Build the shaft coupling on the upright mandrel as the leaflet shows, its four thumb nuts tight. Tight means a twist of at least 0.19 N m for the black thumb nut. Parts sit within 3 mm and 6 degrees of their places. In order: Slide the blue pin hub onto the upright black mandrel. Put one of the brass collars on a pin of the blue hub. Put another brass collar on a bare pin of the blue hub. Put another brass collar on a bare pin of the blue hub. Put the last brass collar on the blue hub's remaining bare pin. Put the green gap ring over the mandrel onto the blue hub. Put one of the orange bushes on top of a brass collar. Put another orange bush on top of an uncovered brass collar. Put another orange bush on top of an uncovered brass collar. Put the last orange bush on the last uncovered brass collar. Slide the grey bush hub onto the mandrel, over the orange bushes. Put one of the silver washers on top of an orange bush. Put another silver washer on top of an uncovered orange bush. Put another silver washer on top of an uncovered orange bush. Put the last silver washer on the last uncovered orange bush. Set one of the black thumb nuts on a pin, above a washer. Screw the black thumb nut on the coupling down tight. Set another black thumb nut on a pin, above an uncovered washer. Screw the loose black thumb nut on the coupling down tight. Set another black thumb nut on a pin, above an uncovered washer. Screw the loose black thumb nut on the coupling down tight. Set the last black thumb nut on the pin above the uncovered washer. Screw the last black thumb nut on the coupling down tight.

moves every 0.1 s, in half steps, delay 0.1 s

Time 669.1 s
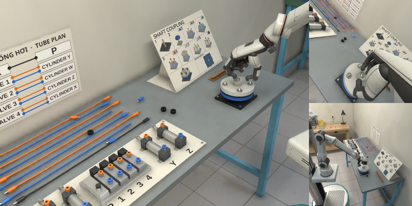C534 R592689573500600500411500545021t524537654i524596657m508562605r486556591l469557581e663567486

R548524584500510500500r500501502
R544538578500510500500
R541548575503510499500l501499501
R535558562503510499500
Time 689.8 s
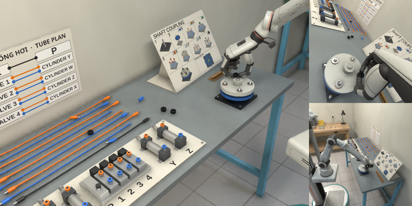C534 R589698591500600500400500508009t526543655i526585656m509563599r486559588l469559579e653576514

Rt499496500i500504500
Rt494498500i505502500
Rt487501500i511498500
Rt484505500i515495500
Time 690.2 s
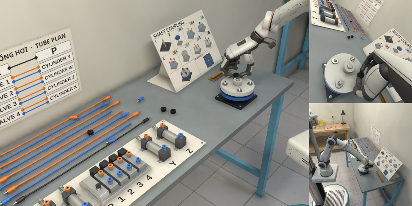C534 R590698591500600500400500508015t523540654i528589656m509563599r486559588l469559579e653576514

Rt488507500i511494500
Rt496508499i504493499
Rt503509499i497492498
Rt506509498i495491497
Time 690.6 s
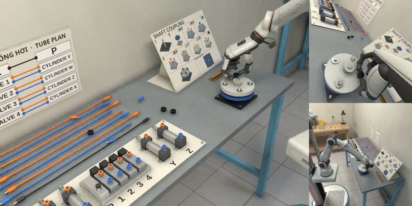C534 R590698591500600500400500508006t509546654i541583656m509563599r486559588l469559579e653576514

Rt507506499
R501500498i496495498
Rt508504498i495496498
Rt509504497i494497497
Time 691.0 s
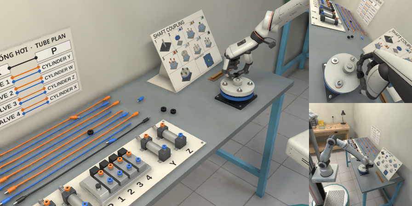C534 R590698592500600500400500508002t512548654i538580656m509563599r486559588l469559579e653576514

Rt510504497i493497497
Rt510505497i493496497
Rt510506497i493495497
Rt509507497i495494497
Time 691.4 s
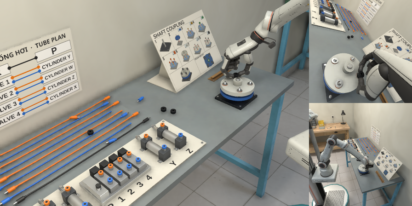C534 R589699592500600500400500508007t518545654i532584656m509563599r486559588l469559579e653576514

Rt508508497
Rt504500500i498501500
Rt502497500i499504500
Rt501496500i499505500
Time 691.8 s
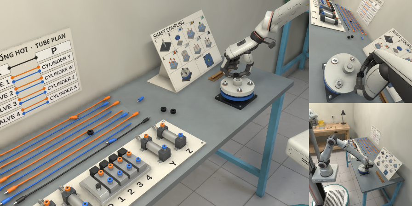C534 R589699592500600500400500508010t525543654i525585656m509563599r486559588l469559579e653576514

Rt497497500i503503500
Rt490500500i509500500
Rt485504500i514496500
Rt486506500i513494500
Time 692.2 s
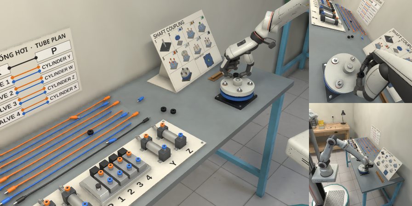C534 R589699591500600500400500508015t520540654i531589656m509563599r486559588l469559579e653576514

Rt493507499i507493499
Rt500508499i500492499
Rt505509498i495491497
Rt507507499i495493498
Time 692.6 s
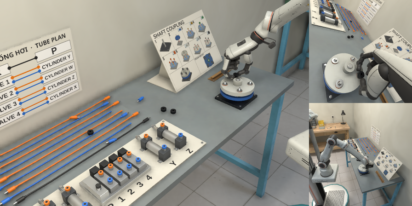C534 R589699591500600500400500508004t510547654i541581655m509563599r486559588l469559579e653576514

hold
Rt507505498i495496497
Rt508505497i494496497
Rt509504497i493496497
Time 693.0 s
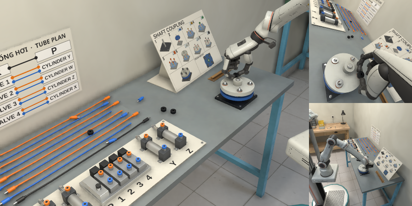C534 R590699591500600500400500508003t512548655i538580656m509563599r486559588l469559579e653576514

Rt510505497i493496497
Rt510506497i494495497
Rt510507497i495495497
Rt508508497i497494497
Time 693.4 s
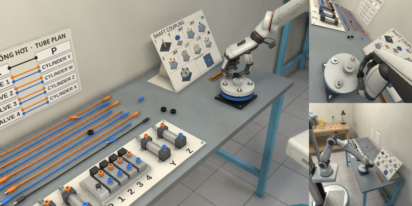C534 R589699592500600500400500508008t520544655i530584656m509563599r486559588l469559579e653576514

Rt504500499i497500499
Rt503498500i499503500
Rt502496500i499505500
Rt499496500i501504500
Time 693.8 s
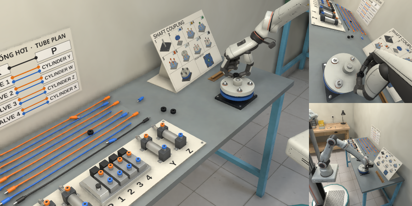C534 R589699592500600500400500508011t526543654i525586656m509563599r486559588l469559579e653576514

Rt492498499i506501499
Rt486502500i512497500
Rt484506500i514494500
Rt490507500i510494500
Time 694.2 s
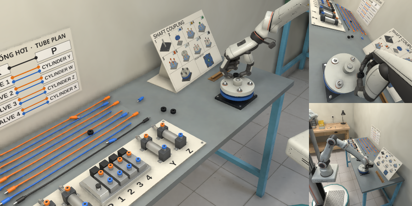C534 R589699591500600500400500508014t516541654i534588656m509563599r486559588l469559579e653576514

Rt498508499i503493499
Rt504509499i497492498
Rt506509498i494491497
Rt506506499i495494498
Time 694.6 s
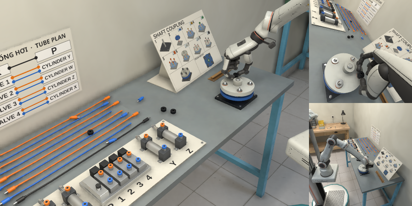C534 R590699591500600500400500508002t511548654i539580655m509563599r486559588l469559579e653576514

Rt507505498
Rt508505498i495496497
Rt509504497i494496496
Rt510505497i493496496
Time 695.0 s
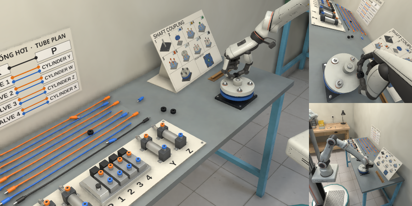C534 R590699591500600500400500508004t513547655i536581656m509563599r486559588l469559579e653576514

Rt511505497i494495497
Rt511506497i494495497
Rt509507497i495494497
Rt507508497
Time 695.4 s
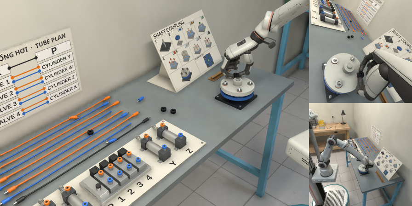C534 R589699592500600500400500508009t522544655i529584656m509563599r486559588l469559579e653576514

Rt503499500i499501500
Rt502496500i500504500
Rt500496499i499505499
Rt495497499i504503499
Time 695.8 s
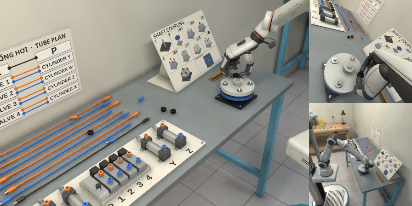C534 R590699592500600500400500508012t526542655i525587656m509563599r486559588l469559579e653576514

Rt488501500i510499500
Rt485505500i515495500
Rt487506500i512494500
Rt494507499i505494499
